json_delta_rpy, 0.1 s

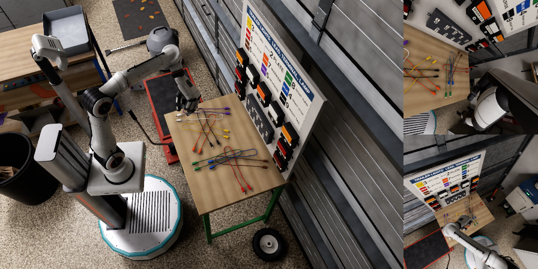R 444 208 351, -36 -33 -88, 85 -49 -16, 19, tips 22 35 177, 22 89 178, 8 62 106, -14 57 94, -30 55 85. Base. Camera 557 -707 1564, -2 53 -85, 100 -5 -5

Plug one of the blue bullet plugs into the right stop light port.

{"arm": {"position": {"x": 8.2, "y": -7.7, "z": -14.4}, "rotation": {"roll": -1.6, "pitch": 1.2, "yaw": -2.3}, "grip": 0.10, "thumb": {"thumb_x": 0.0, "thumb_y": -5.7, "thumb_z": 0.0}, "index": {"index_x": 0.2, "index_y": -3.3, "index_z": -0.9}, "ring": {"ring_x": 0.1, "ring_y": 0.5, "ring_z": -1.4}}}
